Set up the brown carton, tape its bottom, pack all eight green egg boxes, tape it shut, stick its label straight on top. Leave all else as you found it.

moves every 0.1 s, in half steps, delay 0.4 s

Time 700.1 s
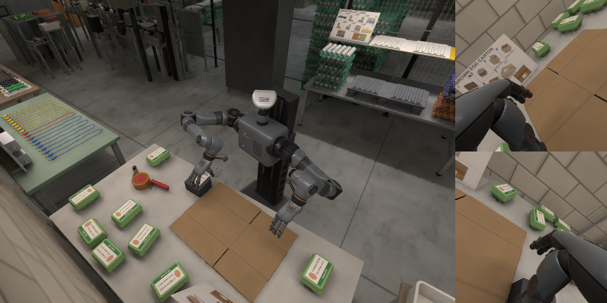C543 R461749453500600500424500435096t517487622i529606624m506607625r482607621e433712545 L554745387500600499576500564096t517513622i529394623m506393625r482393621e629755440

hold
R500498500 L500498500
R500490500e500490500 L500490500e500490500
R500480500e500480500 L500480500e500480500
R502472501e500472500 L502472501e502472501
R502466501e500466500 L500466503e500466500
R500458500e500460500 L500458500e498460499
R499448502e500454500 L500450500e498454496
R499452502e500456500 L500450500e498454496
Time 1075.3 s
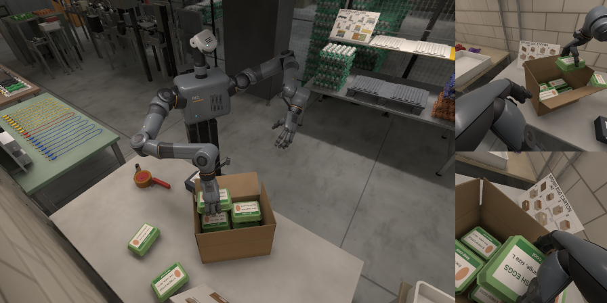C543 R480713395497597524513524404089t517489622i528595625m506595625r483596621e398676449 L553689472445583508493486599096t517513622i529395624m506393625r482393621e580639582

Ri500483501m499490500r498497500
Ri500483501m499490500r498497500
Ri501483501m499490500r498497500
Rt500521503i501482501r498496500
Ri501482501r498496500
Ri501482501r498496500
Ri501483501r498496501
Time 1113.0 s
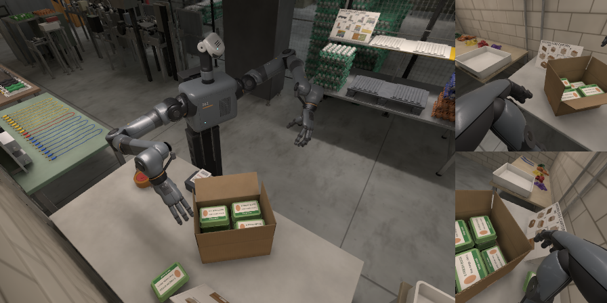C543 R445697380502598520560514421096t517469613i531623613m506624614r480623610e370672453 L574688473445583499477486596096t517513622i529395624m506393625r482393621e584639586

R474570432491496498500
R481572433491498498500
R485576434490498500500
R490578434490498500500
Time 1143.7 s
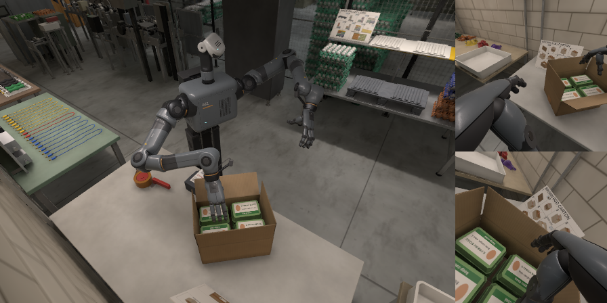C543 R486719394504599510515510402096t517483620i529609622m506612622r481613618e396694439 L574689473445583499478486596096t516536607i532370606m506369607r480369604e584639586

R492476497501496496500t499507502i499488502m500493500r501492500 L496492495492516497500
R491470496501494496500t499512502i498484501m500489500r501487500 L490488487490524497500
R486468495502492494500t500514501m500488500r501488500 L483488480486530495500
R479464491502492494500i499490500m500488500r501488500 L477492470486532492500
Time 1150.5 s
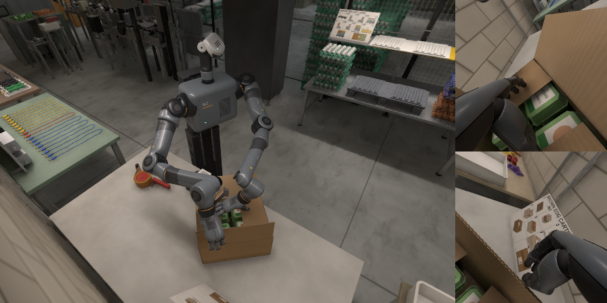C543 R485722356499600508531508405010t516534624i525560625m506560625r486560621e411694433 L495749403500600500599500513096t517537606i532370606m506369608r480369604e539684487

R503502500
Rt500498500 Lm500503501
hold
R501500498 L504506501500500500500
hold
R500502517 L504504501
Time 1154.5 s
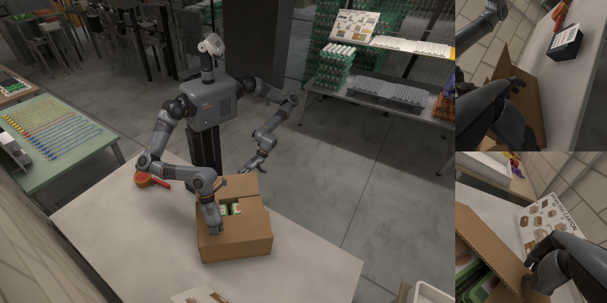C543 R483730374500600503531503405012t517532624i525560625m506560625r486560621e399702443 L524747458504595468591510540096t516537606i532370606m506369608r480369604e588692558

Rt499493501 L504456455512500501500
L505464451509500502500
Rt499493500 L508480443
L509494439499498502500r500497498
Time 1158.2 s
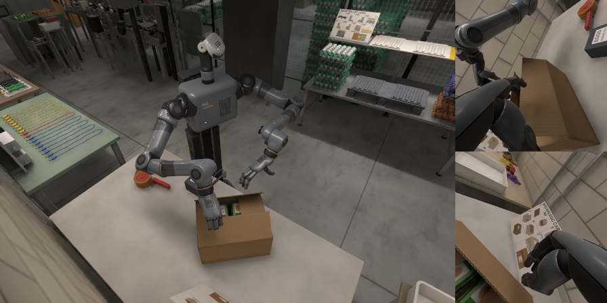C543 R483714371500600500531500405010t517533624i525560625m506560625r486560621e401697438 L527719428504595471591509541096t516537606i532370606m506369607r480369604e587682530

R424498455 L535476524500502500500
R422498454 L541476526
R423500452 L545480529
R425500453 L545482529502498501500
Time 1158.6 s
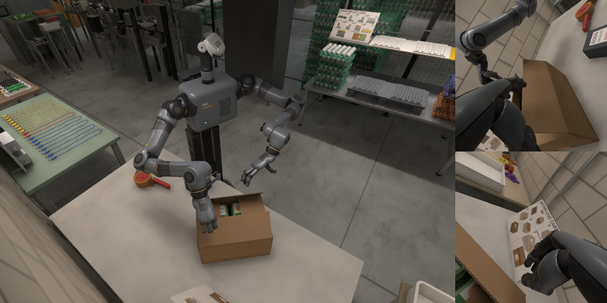C543 R476714367500600500531500405010t517533624i525560625m506560625r486560621e397696440 L530716430504595470592509539096t516537606i532370606m506369607r480369604e588681532

R424498455 L541482526
R425500456 L536484522502498501500
R436500462e487482500 L530486517503496500500
R453500472 L524488515
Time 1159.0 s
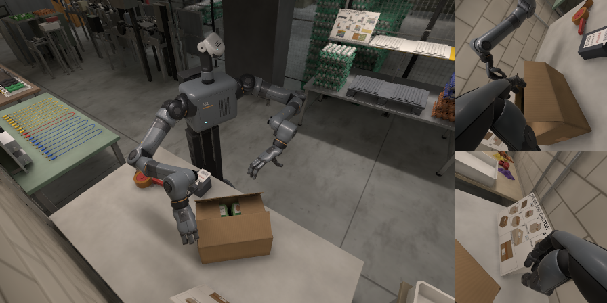C543 R459714356501600500531500405010t517533624i525560625m506560625r486560621e391693442 L539711435504595469592509538096t516537606i532370606m506369607r480369604e591678539

R476500485 L514492508
R494500495
hold
hold
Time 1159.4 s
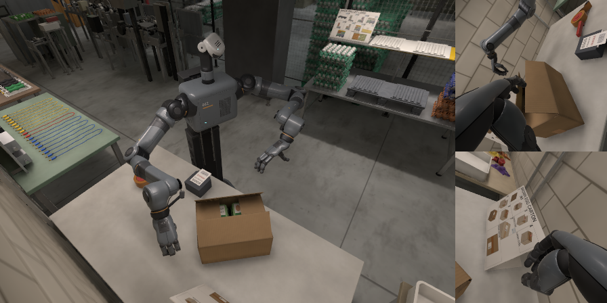C543 R444714347501600500531500405010t517533624i525560625m506560625r486560621e388690442 L547707440504595470591509541096t516537606i532370606m506369607r480369604e593675546

hold
R499500502
B500500499
B500500495
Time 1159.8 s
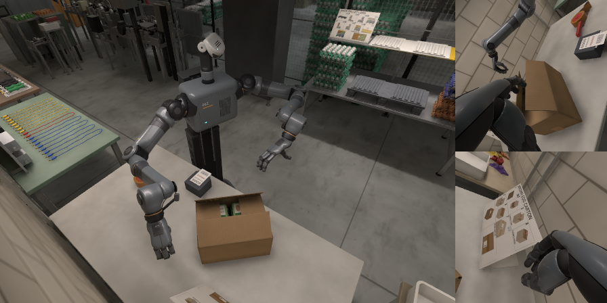C543 R441714344501600500531500405010t517533624i525560625m506560625r486560621e387689442 L549707441504596471591509541096t516537606i532370606m506369607r480369604e593674547

B500500490
B500500483
B500500477
R496500499 B500500472
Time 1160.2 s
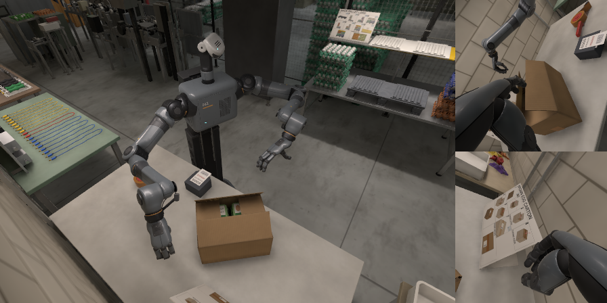C543 R440714345500600500531500405010t517533624i525560625m506560625r486560621e387689443 L548707441504596471591508541096t516537606i532370606m506369607r480369604e593674547

B500500468
B500500463
B500500459
R499500502 L497500500 B500500454
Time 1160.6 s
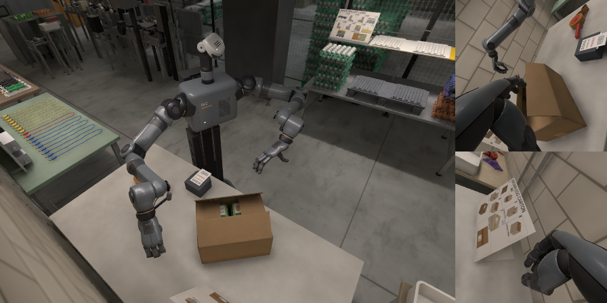C543 R430714346500600500526500403010t517533624i525560625m506560625r486560621e383689446 L543707437503596471593509536096t516537606i532370606m506369607r480369604e593674541

B500500449
B500500444
B500500441
B500500437
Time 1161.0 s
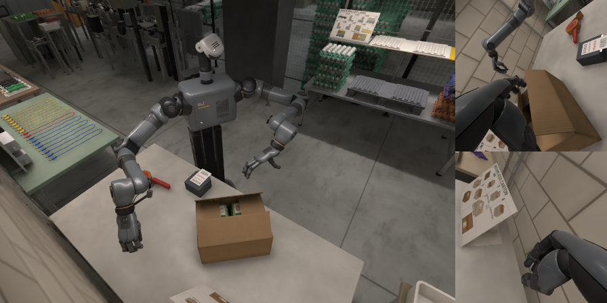C543 R407714351500600500514500401010t517533624i525560625m506560625r486560621e373689455 L530707428499596471596508525096t516537606i532370606m506369607r480369604e592674527

R499498502 B500500433
B500500430
R499500502 B500500427
B500500424
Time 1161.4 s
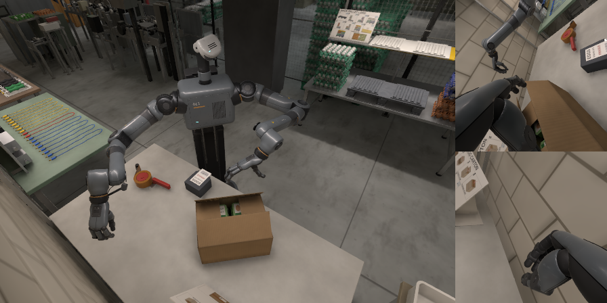C543 R371714366500600500495500400010t517533624i525560625m506560625r486560621e356689477 L506707418494596471599508506096t516537606i532370606m506369607r480369604e586674500

R499500502 B500500421
B500500419
B500500416
L499498502 B500500415
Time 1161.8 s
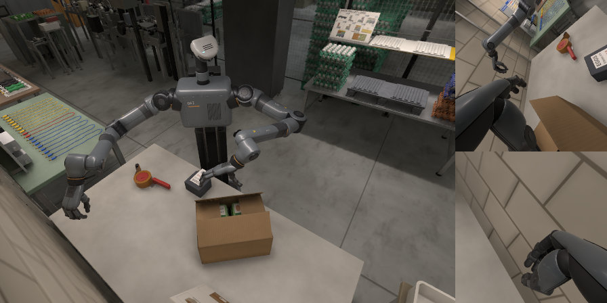C543 R339714387500600500476500403010t517533624i525560625m506560625r486560621e347689495 L482707412488596473599508487096t516537606i532370606m506369607r480369604e577674481

B500500414
B500500414
L500500500 B500500413
B500500413
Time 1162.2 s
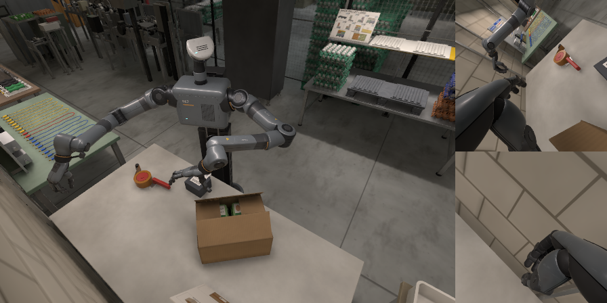C543 R304714422500600500453500412010t517533624i525560625m506560625r486560621e339689525 L449707411482596477593508463096t516537606i532370606m506369607r480369604e559674456

B500500412
B500500413
B500500414
B500500415
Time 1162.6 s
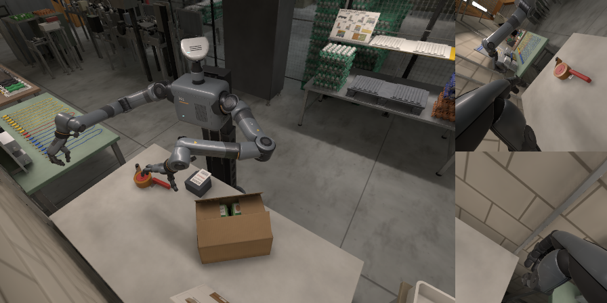C543 R278714467500600500432500427010t517533624i525560625m506560625r486560621e338689557 L415707420477596482580508441096t516537606i532370606m506369607r480369604e533674434

B500500417
B500500419
B500500422
B500500424
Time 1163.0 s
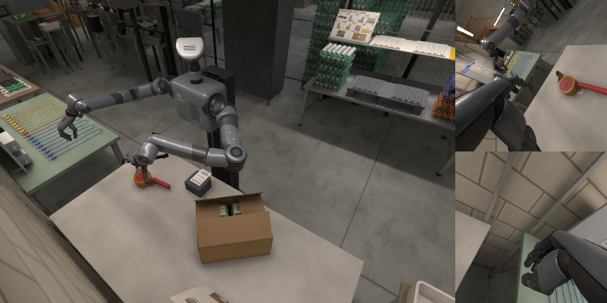C543 R265714518500600499415500447010t517533624i525560625m506560625r486560621e346689590 L385707436473596489562508422096t516537606i532370606m506369607r480369604e503674420

B500500427
B500500430
B500500433
B500500437
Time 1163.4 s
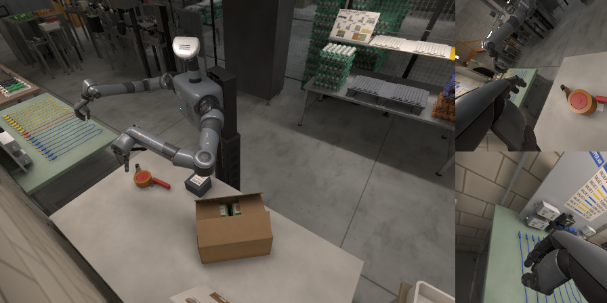C543 R265714566500600499405500469010t517533624i525560625m506560625r486560621e361689617 L362707458471596496541508409096t516537606i532370606m506369607r480369604e472674414

L501500498 B500500441
R500500497 B500500446
B500500450
L501500498 B500500455
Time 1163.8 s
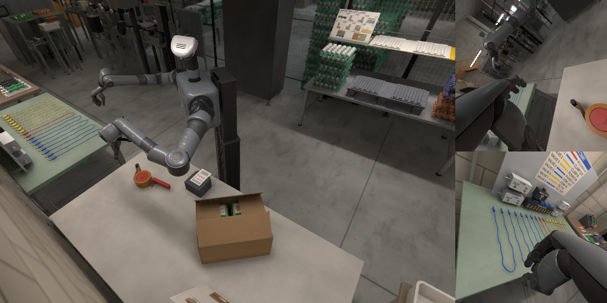C543 R275714612500600499400500491010t517533624i525560625m506560625r486560621e383689641 L345707484471596502519508402096t516537606i532370606m506369607r480369604e438674417

R501498498 B500500459
B500500464
L501500498 B500500469
B500500475
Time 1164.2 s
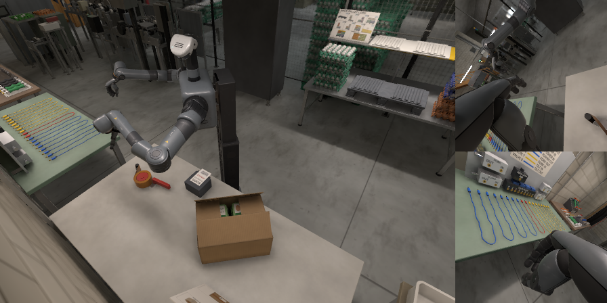C543 R287714637500600500400500505010t517533624i525560625m506560625r486560621e395689650 L338707501471596506506508401096t516537606i532370606m506369607r480369604e423674421

R500500497 B500500480
B500500485
R498498496 L501500496 B500500490
hold
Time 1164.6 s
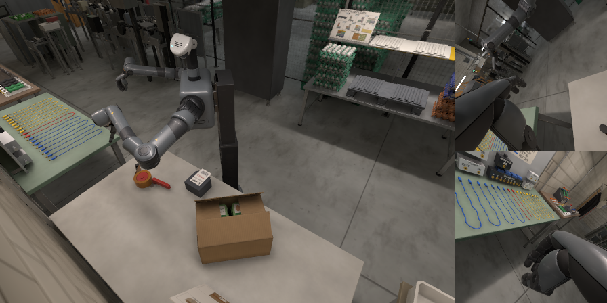C543 R297714655500600500401500516010t517533624i525560625m506560625r486560621e408689657 L334707515472596509495508400096t516537606i532370606m506369607r480369604e409674426

B496500499
B488500500
B477500501
L509494502 B467500501
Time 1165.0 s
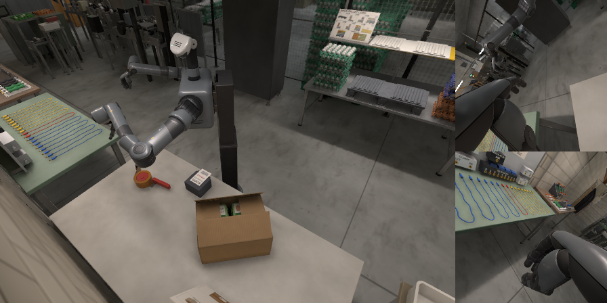C543 R302714661500600500402500520010t517533624i525560625m506560625r486560621e413689659 L333707519472596510491508401096t516537606i532370606m506369607r480369604e404674429

B458500501
B450500500
B444500500
B439500500
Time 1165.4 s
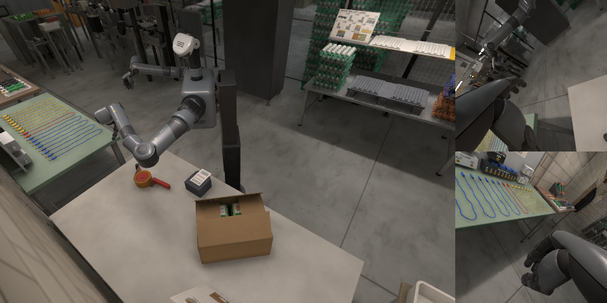C543 R308715661500600500402500520010t517533624i525560625m506560625r486560621e418689660 L339707520473596511491508401096t516537606i532370606m506369607r480369604e409674429

B435500501
B433500501
B432500501
B433500500
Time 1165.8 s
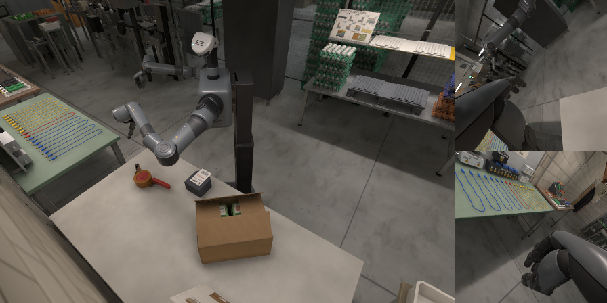C543 R331714662500600500402500520010t517533624i525560625m506560625r486560621e439689661 L362707521473596511491508401096t516537606i532370606m506369607r480369604e430674430

B435500500
B440500500
B446500501
B454500501
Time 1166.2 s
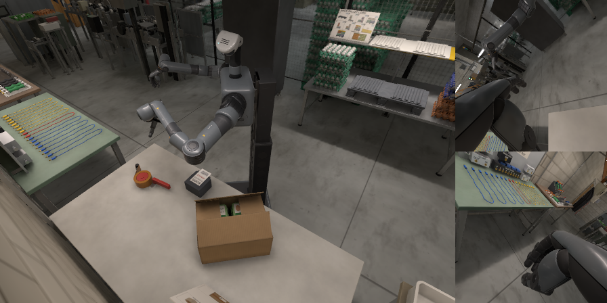C543 R360714663500600500402500519010t517533624i525560625m506560625r486560621e468689662 L392706522472596510491508401096t516537606i532370606m506369607r480369604e459674431

B462500500
B471500500
B481500500
B492500500
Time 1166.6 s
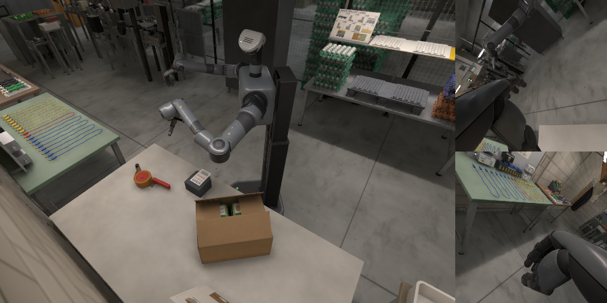C543 R388714665499600500402499519010t517533624i525560625m506560625r486560621e499689664 L420706524472595510492508401096t516537606i532370606m506369607r480369604e490674433

B498500503
B500500508
B501500517
B501500525
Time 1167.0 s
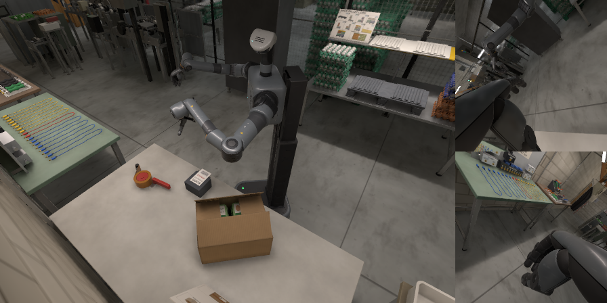C543 R397714665499600500402499519010t517533624i525560625m506560625r486560621e507689664 L429706524472595510492508401096t516537606i532370606m506369607r480369604e499674433

R502496497 B500500532
L502500497 B499500538
R498500496 B500500544
L500500497 B500500550
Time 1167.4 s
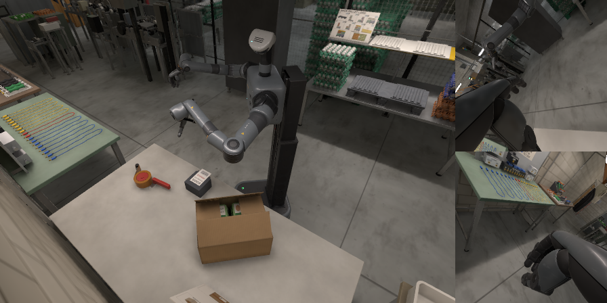C543 R392714660500600499401500516010t517533624i525560625m506560625r486560621e505689663 L429707520472596509495508400096t516537606i532370606m506369607r480369604e502674432

B500500556
B500500561
B500500566
R501498498 B500500570
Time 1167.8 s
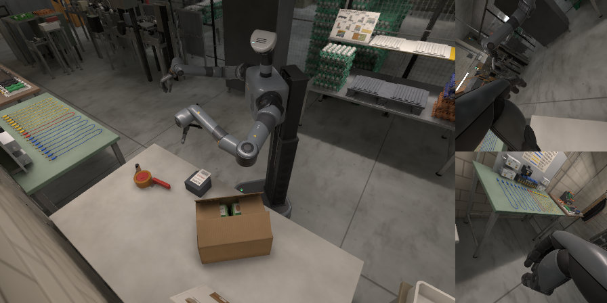C543 R380714639500600500400500504010t517533624i525560625m506560625r486560621e493689656 L434706504471596506507508401096t516537606i532370606m506369607r480369604e515674427

B500500575
B500500578
R501500498 B500500580
L503500500 B500500582
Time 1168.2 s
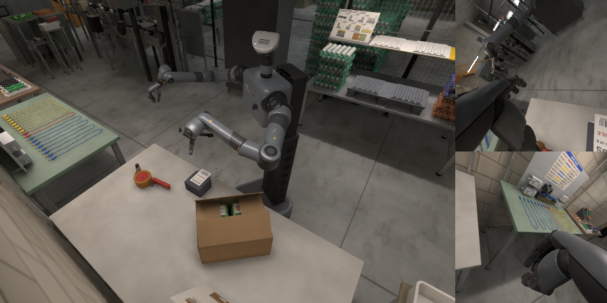C543 R366714604500600500401500485010t517533624i525560625m506560625r486560621e474689643 L444707481471596501525508404096t516537606i532370606m506369607r480369604e538674421

L503500500500498500500 B500500584
B500500585
B500500585
R500500500 B500500585
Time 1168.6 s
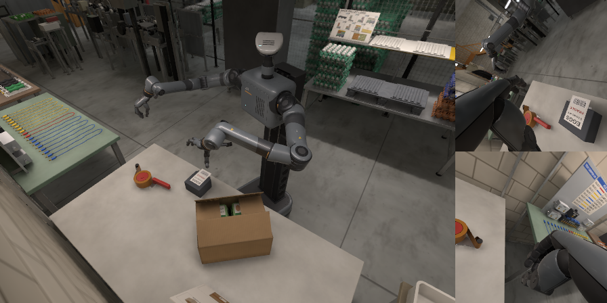C543 R359714557500600500407500463010t517533624i525560625m506560625r486560621e455689621 L463707457471596494547508412096t516537606i532370606m506369607r480369604e568674419

B500500583
B500500582
B500500579
B500500575
